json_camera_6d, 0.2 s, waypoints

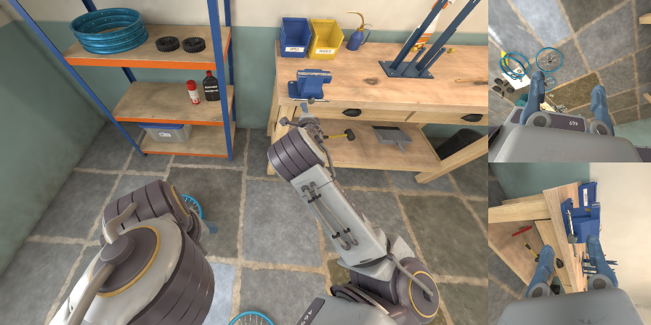R 233 -196 699, 10 -69 72, -9 -73 -68, 50. L -95 152 329, 0 54 84, 74 -56 36, 72. Base. Camera 1440, 0 -54 -84
{"right": {"position": [0.233, -0.196, 0.699], "rotation": [-0.992, -0.003, 0.129, -0.086, -0.727, -0.681], "gripper": 0.050}, "left": {"position": [-0.095, 0.152, 0.329], "rotation": [-0.669, -0.627, 0.399, 0.743, -0.564, 0.359], "gripper": 0.072}, "base": [0.000, 0.000, 0.000]}

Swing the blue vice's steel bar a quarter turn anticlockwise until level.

{"done": true}
